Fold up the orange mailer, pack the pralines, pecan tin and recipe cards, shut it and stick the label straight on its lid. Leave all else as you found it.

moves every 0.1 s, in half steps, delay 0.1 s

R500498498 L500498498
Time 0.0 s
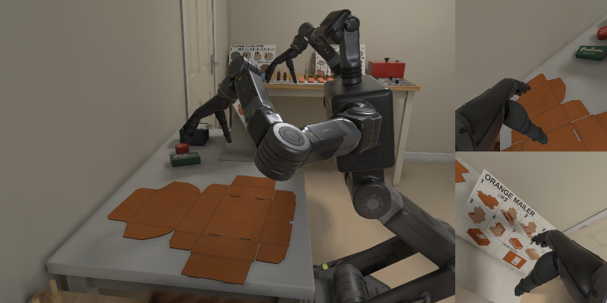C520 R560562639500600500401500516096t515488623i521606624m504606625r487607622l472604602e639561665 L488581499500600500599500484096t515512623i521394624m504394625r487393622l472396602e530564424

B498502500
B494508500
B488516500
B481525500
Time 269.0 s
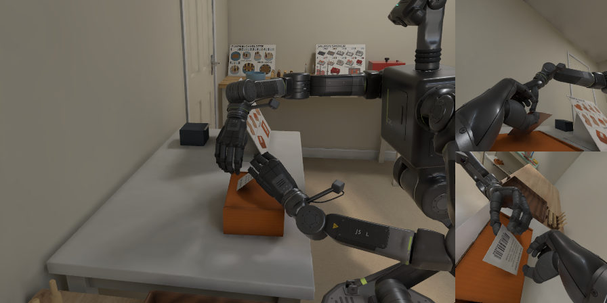C520 R509599484500600500472500404026t515526624i521568626m504567625r488568622l473569610e563556567 L528593474481514597558581500021t516471624i521435626m504435625r488435621l472433609e616602389

R512508497 L504516498497506482500
R510508497 L504514500497504482500t499500501
R510508497 L504516500497502484500
R510508497 L504516502497500486500
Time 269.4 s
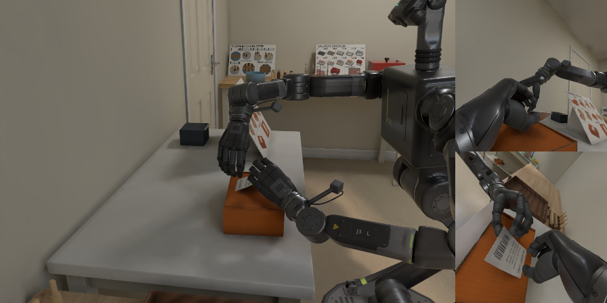C520 R510601483500600500472500404026t515526624i521568626m504567625r488568622l473569610e563557568 L529597474486518597567574496021t515471624i521435626m504435625r488435621l472433609e615599387

L502510502499500490500
hold
L502498502t500501500
hold
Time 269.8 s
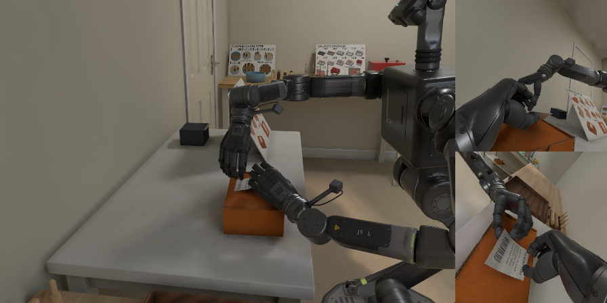C520 R511602483500600500472500404026t515526624i521568626m504567625r488568622l473569610e563557568 L529598474487519597570571496021t515471625i521435626m504435625r488435621l472433609e616598387

hold
hold
R504504504 L504498504498498500500
R504512504 L504498506498496500500
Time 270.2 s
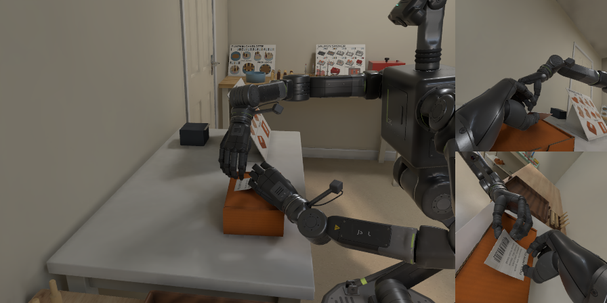C520 R511602483500600500472500404026t515526624i521568626m504567625r488568622l473569610e563557568 L529598474487519597570571496022t515472625i521435626m504435625r488435621l472433609e616598386

R504516506 L504496506500494500500t500499500
R504516504 L504496506
R502514504 L504496504500496500500
R502514502 L502498504
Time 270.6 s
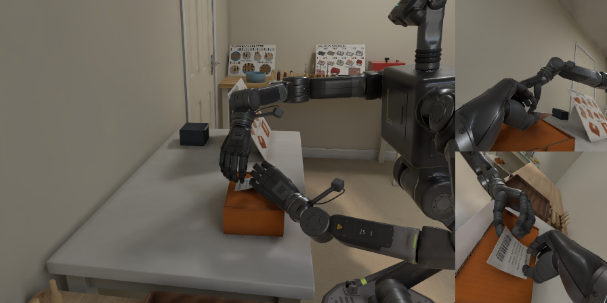C520 R511605484500600500472500404026t515526624i521567626m504567625r488568622l473569610e564559569 L529598474484519597571571498021t515471625i521435626m504435625r488435621l472433609e617599387

R502514502
R502514502 Lt501500500
R502514502
R502512502
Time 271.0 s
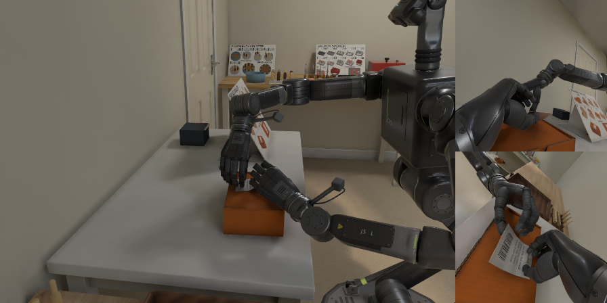C520 R511608484500600500472500404026t515526624i521567626m504567625r488568622l473569610e564561569 L529598474483519597571571498021t515471625i521435626m504435625r488435621l472433609e617599387

R502514502
R502518502m500501500
R502518504502500500500
Ri500501500
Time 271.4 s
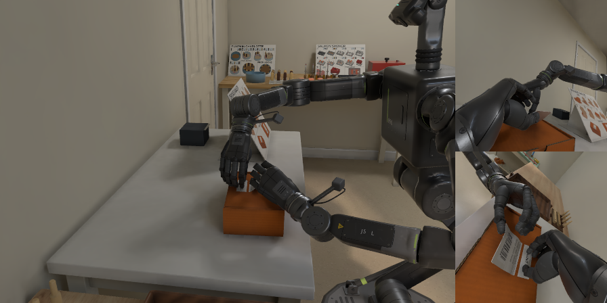C520 R511609483500600499472499404025t515526624i521566625m504567625r488568622l473569610e564562569 L529598475483519597571571498021t515471625i521435626m504435625r488435621l472433609e617599387

R502518504
Rt500500501 Lt499500500
Ri501502500
hold
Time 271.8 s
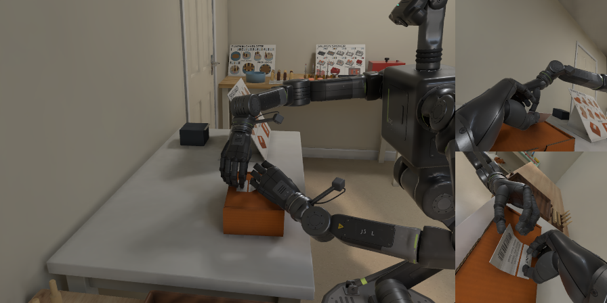C520 R511609484500600500472500404025t515527624i521567625m504567625r488568622l473569610e564562568 L529598475483519597571571498021t515471625i521435626m504435625r488435621l472433609e617599387

Rm500501501
Rm500501501
hold
Ri499500500 L498500502
Ri499499500
hold
Rm500502501
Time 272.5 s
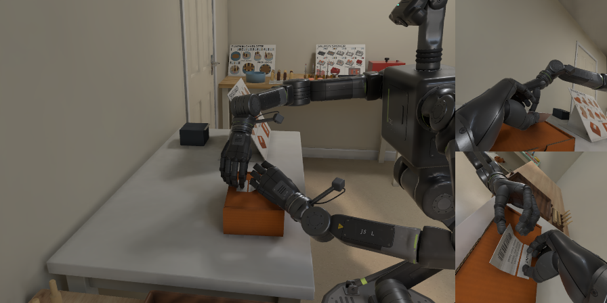C520 R511609483500600500472500404026t515527624i521568625m504567625r488568622l473569610e564561568 L529598475483519597571571498021t515471625i521435626m504435625r488435621l472433609e617599387

Rt500499500
hold
L502496498
L510494493
L517492489
L519490487
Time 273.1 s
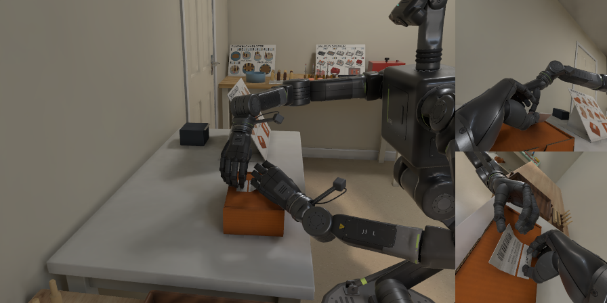C520 R511609483500600500472500404026t515526624i521567625m504567625r488568622l473569610e564561568 L531597473483519597571571498021t515471625i521435626m504435625r488435621l472433609e619598386

L519490485500502502500
Rm500503502 L519490483
Ri501499501 L520488473496506506500
L523480456493514514500
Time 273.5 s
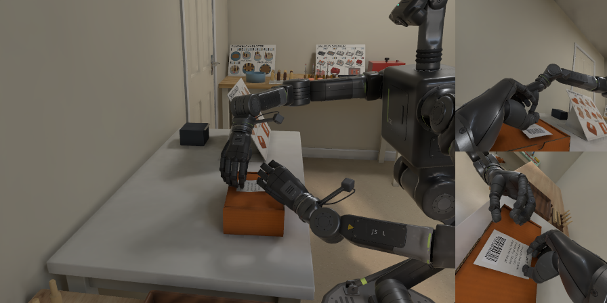C520 R511609483499600500472500404026t515526624i521567625m504567625r488568622l473569610e564561568 L535596469484519597569572497021t515471625i521435626m504435625r488435621l472433609e622595383

L525474442487520523500
L526474436487522525500
Rm500504501 L526474438487524525500
Ri500501500 L526472438487524525500
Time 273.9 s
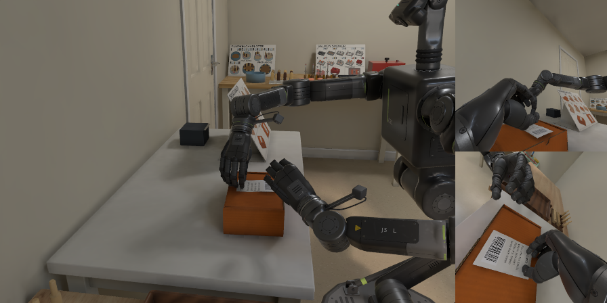C520 R511609483499600499472499404026t515526624i521567626m504566625r488568622l473569610e564562569 L540591457494525597556581483021t515471625i521435626m504435625r488435621l472433609e623584377

Rm499504501 L521476451489520521500
Rm499504501
Rt500500501i500501500 L504496494498504504500
hold
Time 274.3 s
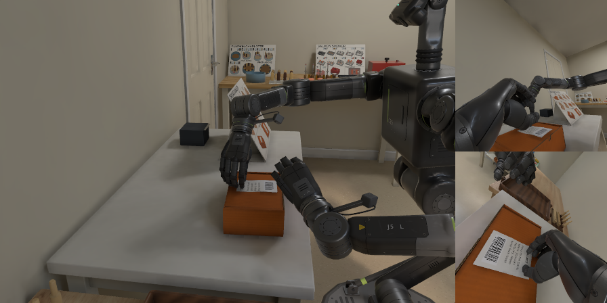C520 R511609483499600499472499404026t515526624i521567626m504568625r488568622l473569610e564562569 L543589451500529596546585474021t515471625i521435626m504435625r488435621l472433609e622580376

hold
R502500504e500490500
R506482504m500502501
R526474500i500500499
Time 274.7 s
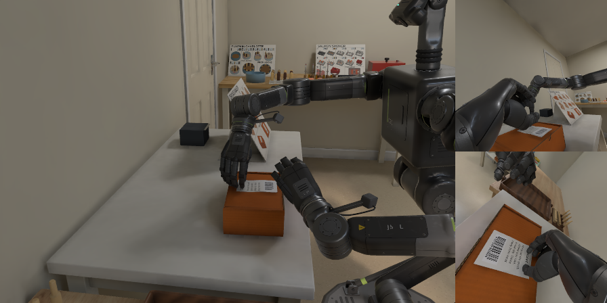C520 R511608484500600501472501404027t515526625i521568626m503570626r488568622l473569610e564560569 L543589451500529596546585474021t515471625i521435626m504435625r488435621l472433609e622580376

R548474497m501499500
R558488496t500500499m501497499
R548502499m500497499
R528520498
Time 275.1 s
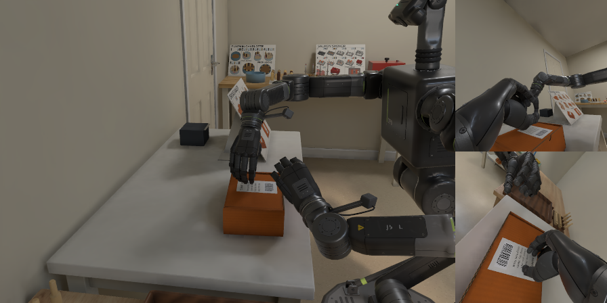C520 R520605483500600500472500404026t515526625i521568625m504568626r488568622l473569610e564558574 L543589451500529596546585474021t515471625i521435626m504435625r488435621l472433609e622580376

R512530501i500500501
R504528500
R502516502
R502512502
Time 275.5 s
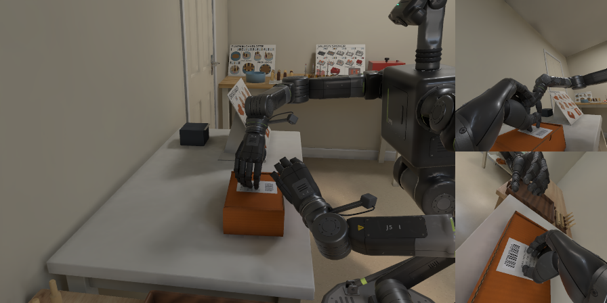C520 R521609483500600500472500404026t515526624i521567625m504567625r488568622l473569610e564560575 L543589451500529596546585474021t515471625i521435626m504435625r488435621l472433609e622580376

R502510502
R502494502
R506478504m501501501e498480502 L500498502
R526472500
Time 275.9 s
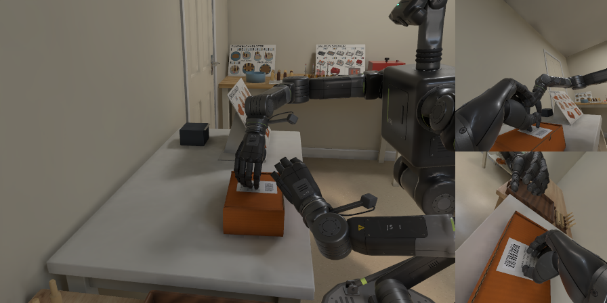C520 R522608483500600500472500404026t515526624i521568626m504567625r488568622l473569610e564559574 L543589451500529596546585474021t515471625i521435626m504435625r488435621l472433609e622580376

R546474499
R556490497m500500499
R546502497
R528520498
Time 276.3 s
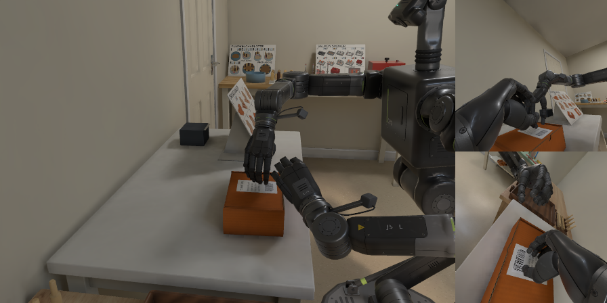C520 R530606482500600500472500404026t515526624i521568626m505567625r488568622l473569610e564556578 L543589451500529596546585474021t515471625i521435626m504435625r488435621l472433609e622580376

R512530499
R504528502
R502518502
hold
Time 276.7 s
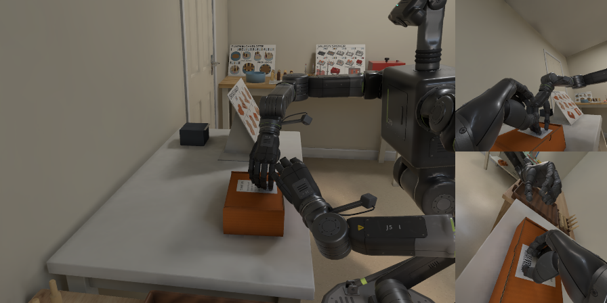C520 R531609481500600499472499404026t515526624i521567625m504567625r488568622l473569610e565559578 L543589451500529596546585474021t515471625i521435626m504435625r488435621l472433609e622580376

hold
hold
hold
R502484504t500493501i500507500m500506501r500506500l500507500 Lt500505500i500495500m500495500r500495500l500494500
R505458510502502500500t500486500i500515499m500512500r500512500l500512500e500470506 Lt500511500i500490500m500489500r500489500l500489500
